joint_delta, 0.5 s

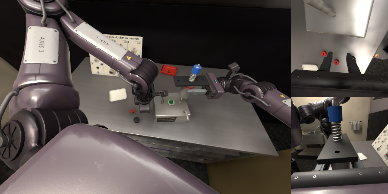R joints 83 33 -98 80 -11 76 -113, 468 47 274, -56 83 -3, 83 56 0, 48. L joints 123 45 -127 139 -70 -8 122, 366 198 119, 22 10 -97, -80 -55 -24, 36. Torso joints 765. Base. Camera 119 40 607, 50 32 -81, 53 -85 0

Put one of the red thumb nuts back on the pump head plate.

R448404465407529486460482 L420743481425480515775500 B500500500
